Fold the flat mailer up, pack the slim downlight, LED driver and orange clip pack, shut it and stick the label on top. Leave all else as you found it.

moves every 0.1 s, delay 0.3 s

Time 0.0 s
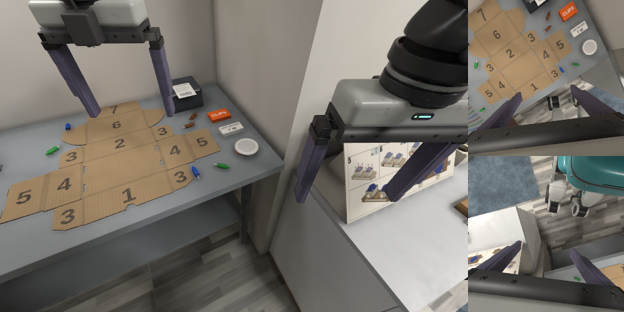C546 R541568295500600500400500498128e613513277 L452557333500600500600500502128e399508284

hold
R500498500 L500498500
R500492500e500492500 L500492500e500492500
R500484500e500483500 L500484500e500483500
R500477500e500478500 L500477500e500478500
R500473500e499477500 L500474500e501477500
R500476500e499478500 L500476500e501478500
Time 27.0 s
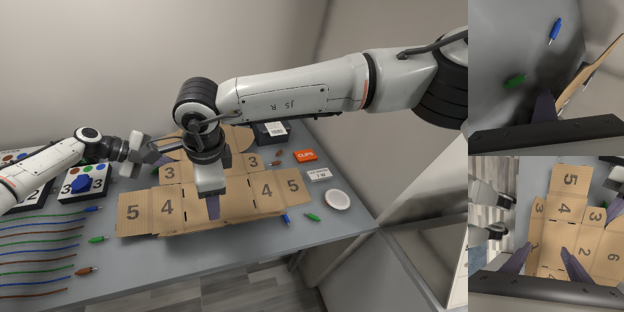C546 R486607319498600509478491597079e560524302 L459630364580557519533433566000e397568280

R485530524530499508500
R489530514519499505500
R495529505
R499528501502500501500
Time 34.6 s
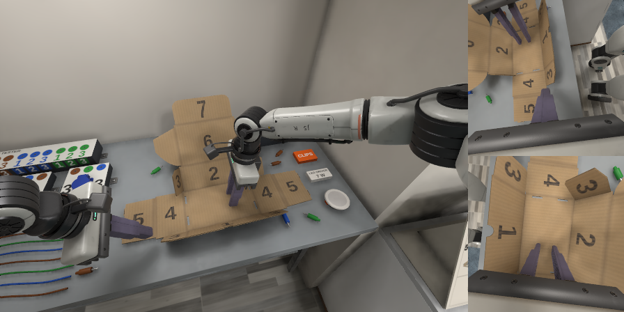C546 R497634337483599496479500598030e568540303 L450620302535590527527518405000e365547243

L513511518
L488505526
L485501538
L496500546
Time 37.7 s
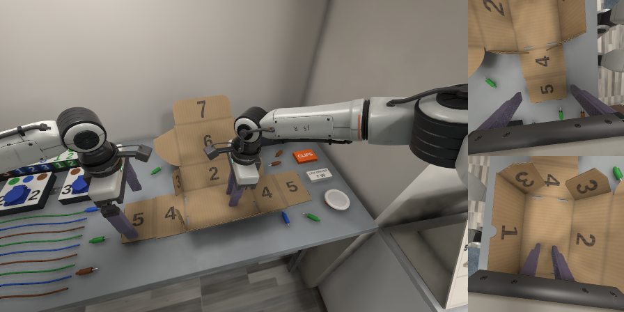C546 R497634337483598496479500598030e568540303 L435624321500600500524500403128e379549271

hold
L501519500500499500500
L502535498
L502533498
L501520500
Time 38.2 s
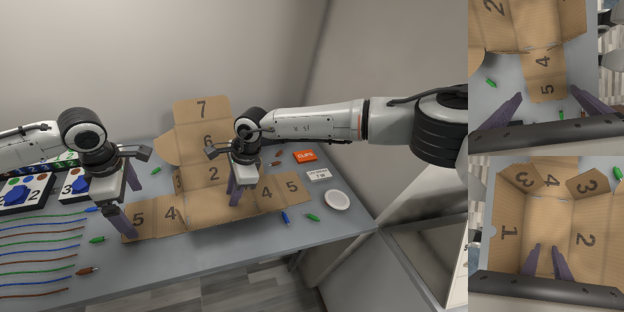C546 R497634337483598497479500598030e568540303 L435624321500600501524500403128e379549271

L500509501
L500505501
L500505501500500500472
hold
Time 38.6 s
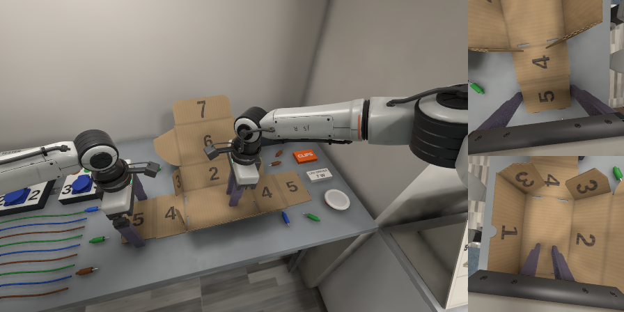C546 R497634337483598497479500598030e568540303 L436635320500600500524500403128e380554272

hold
hold
hold
hold
hold
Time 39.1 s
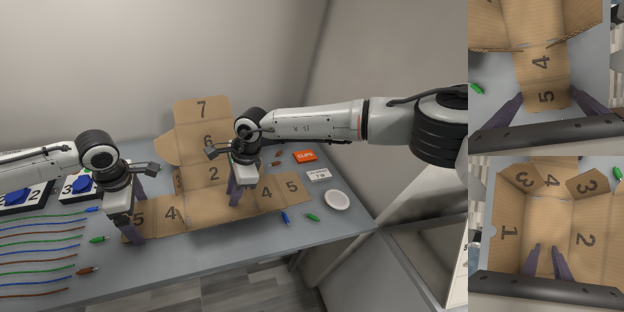C546 R497634337483598497479500598030e568540303 L436635321500600500524500403119e381554272

hold
R502499498500498500500 L500503500
R501490497500496500500 L497501500
R489489496500498500500 L486501501500501500500
R478497495500501500500 L474501501500502500500
R481509497 L480501500
R493517499 L492500500
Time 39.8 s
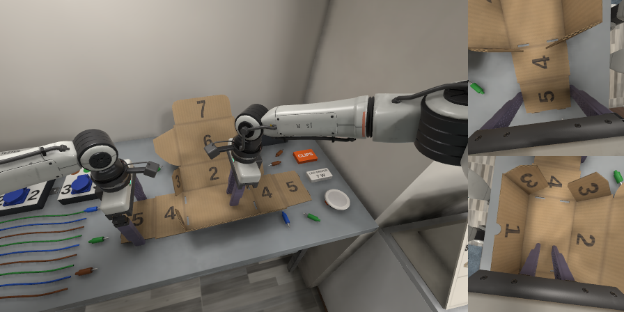C546 R497631336483598496476500597030e569539302 L435635320500600500524500403119e380554271

R500514500 L499492500
L502482500
L508470502
L514461504e504485510
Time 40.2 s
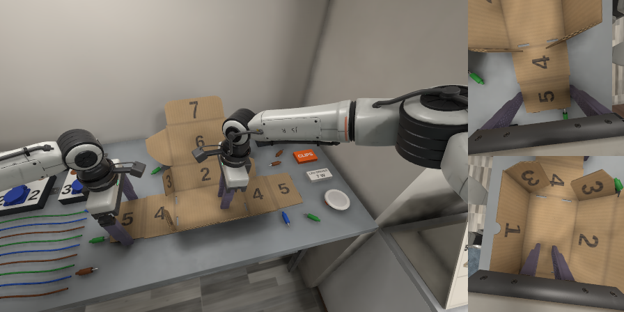C546 R491634335483598496477500597030e564541303 L428635320500600500522500403119e377553268

L524457506
L530459508
L536466509
L539474510
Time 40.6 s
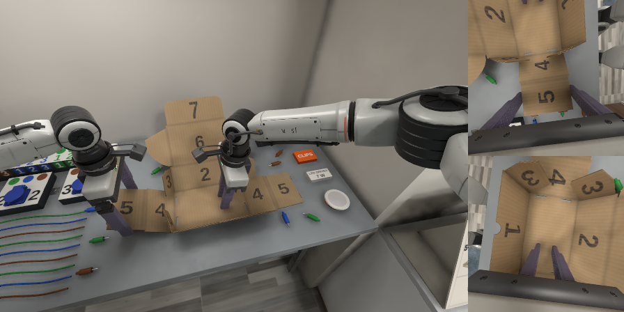C546 R491634335483598496477500597030e564541303 L433621321500600500523500403120e378549270

L540482510
L536490509501501499510
L524493506
hold
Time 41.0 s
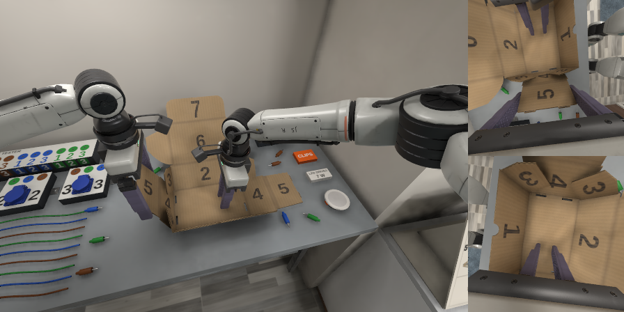C546 R491634335483598496477500597030e564540303 L448609325499600499523499403120e387545280

hold
R500507500 L502501501500501499460
R500500500 L512504504500500499460
R503491501500501500470 L522505507500500499460e516499511
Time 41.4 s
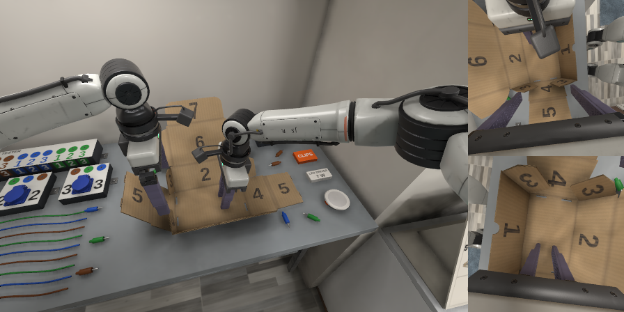C546 R491634335483599496477500597030e564541303 L456606327499600500523500403128e394544286

R519481506 L525506506500500498500
R535476512500500501500 L524507505501500497460
R540480516501500504500 L521511505502500495460
R537486517503500508500 L517515504502500492460
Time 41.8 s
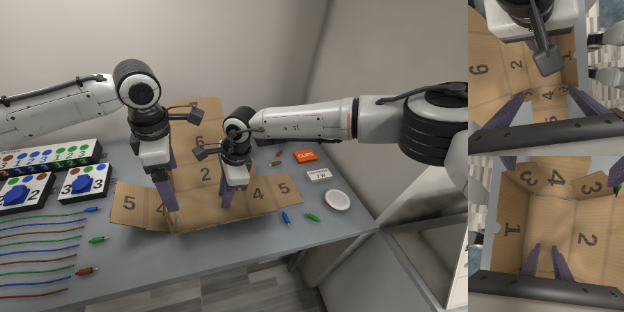C546 R493631334484599496478500597030e564539303 L463607328501600500522500403107e397544288

R531492520507501514500 L514518503502500490460
R527497523510501519500e554511478 L512520503503500491460
R526500524511501522500e550518475 L507526502502500494460
R524500525511501522500 L502532500501500498478
